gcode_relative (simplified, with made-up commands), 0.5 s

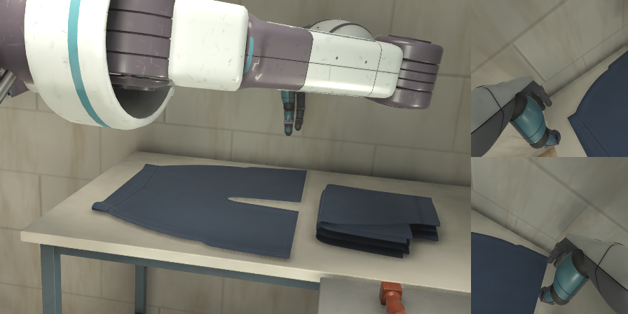R 899 -257 182, -2 0 -100, 100 7 -2, 61, tips 21 17 153, 30 99 155, 6 99 154. L 852 181 173, -1 0 -100, -100 -9 1, 61, tips 22 -17 153, 30 -99 155, 6 -99 154. Base. Camera -570 -551 500, 92 28 -27, 31 -95 6

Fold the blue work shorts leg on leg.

T1 G91 G1 X70.9 Y9.0 Z-49.4 A-0.3 B0.2 C2.7 S61.6
T2 G91 G1 X17.0 Y-19.0 Z-47.5 A0.0 B-0.2 C2.0 S62.1
